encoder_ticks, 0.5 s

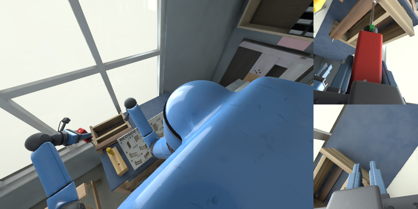R joints 18 13 109 -11 -100 46, 530 -405 1087, 29 -30 -91, -90 -40 -15, 17. L joints -16 34 84 32 -95 129, 622 -67 1155, 14 -60 -79, 97 23 0, 46. Torso joints 835. Base. Head -55 47. Camera 76 -65 1761, 39 -56 -73, -82 -57 0
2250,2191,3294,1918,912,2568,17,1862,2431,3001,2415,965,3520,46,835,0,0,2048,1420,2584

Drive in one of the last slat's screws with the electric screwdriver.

2250,2191,3294,1918,912,2568,18,1863,2429,2997,2415,970,3516,36,835,0,0,2048,1421,2584
